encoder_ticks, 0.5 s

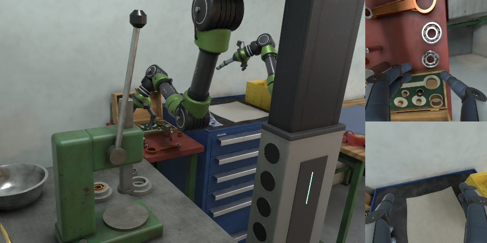R joints 19 13 123 49 -93 81, 627 -299 1192, 76 -9 -64, -12 -99 0, 126, tips 0 -75 146, 12 74 147, -12 74 147. L joints -4 11 99 -38 -99 -110, 539 249 968, -1 -4 -100, 24 97 -4, 57, tips 0 38 145, 12 -37 147, -12 -36 146. Torso joints 735. Base. Camera -764 840 1489, 80 -50 -33, -51 -86 6
2267,2194,3443,2605,995,2965,126,0,-75,146,12,74,147,-12,74,147,2001,2170,3173,1619,918,801,57,0,38,145,12,-37,147,-12,-36,146,735,0,0,2048

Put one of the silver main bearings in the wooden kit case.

2267,2194,3442,2605,995,2965,126,0,-75,146,12,74,147,-12,74,147,2015,2147,3150,1611,933,854,57,0,38,145,12,-36,147,-12,-36,146,735,0,0,2048
